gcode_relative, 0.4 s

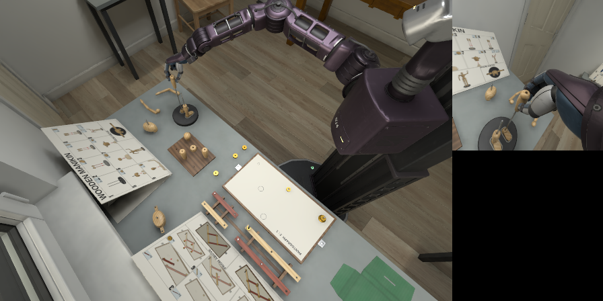R 683 -309 947, 24 29 -93, 93 -35 13, 13, tips 12 26 104, 20 53 105, 5 50 105, -9 35 50, -18 34 45. Base. Camera 480 363 1606, 0 -46 -89, -100 3 -2

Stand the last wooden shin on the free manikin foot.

G91 G1 X0.2 Y-0.4 Z-6.0 A0.0 B0.0 C0.0 S0.2
